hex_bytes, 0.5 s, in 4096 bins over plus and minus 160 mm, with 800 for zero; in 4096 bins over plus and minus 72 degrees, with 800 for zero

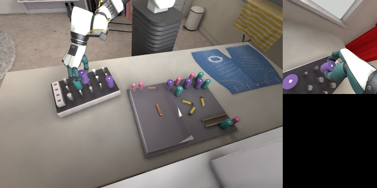R -230 451 407, 0 100 0, -39 0 -92, 30, tips 15 24 124, 24 68 125, 6 69 125, -10 43 56, -22 42 51. Base. Camera 621, 6 82 57, 100 -8 0

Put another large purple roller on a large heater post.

7FA7FC7FE800800800D8480080080080080080080080080080080080080080080075C86C752
